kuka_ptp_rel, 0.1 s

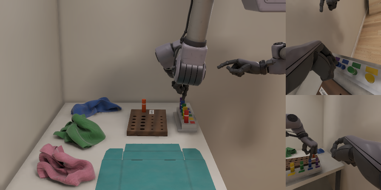R joints 22 -7 67 72 -72 -51, 533 39 175, -15 77 -63, 64 56 53, 0, tips 32 78 94, 26 110 122, 5 40 64, -11 38 59, -27 36 54. L joints 4 8 96 32 -72 -41, 480 247 101, 0 0 -100, -76 65 0, 0, tips 21 -44 81, 20 -48 125, 5 -44 75, -11 -40 66, -27 -37 59. Torso joints 708. Base. Camera -1130 428 533, 97 -1 -25, -1 -100 0

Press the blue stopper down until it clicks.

R: PTP_REL {A1 -0.14, A2 -0.01, A3 0.16, A4 -0.03, A5 -0.03, A6 0.05}
L: PTP_REL {A1 -0.25, A2 -0.06, A3 -0.46, A4 0.05, A5 0.58, A6 -0.35}
